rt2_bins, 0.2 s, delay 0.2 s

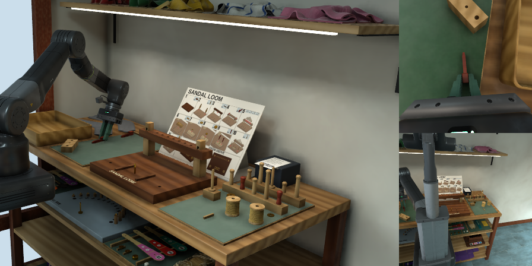R 593 265 24, -41 -9 -91, -23 97 0, 15. Base. Camera -520 -1515 626, 66 70 -26, 73 -68 5

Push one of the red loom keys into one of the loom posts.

0 127 127 134 128 126 124 255 128 128 128
